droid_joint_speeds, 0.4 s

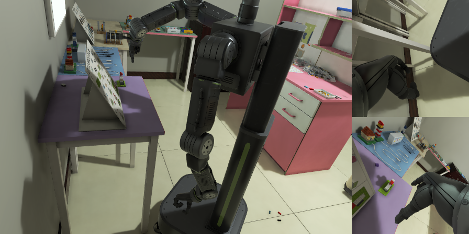R joints 106 7 -122 77 78 -79 117, 608 -64 946, 0 0 -100, 70 -71 -1, 59, tips 13 -11 103, 13 85 105, 6 36 62, -8 33 55, -18 32 49. L joints -4 20 -105 45 -47 -64 120, 67 242 426, 2 42 -91, -97 23 8, 16, tips 14 -20 91, 14 -60 92, 6 -37 62, -8 -34 55, -18 -33 50. Torso joints 704. Base. Camera -158 941 1361, 35 -78 -51, -87 -48 13

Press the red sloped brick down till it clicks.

done
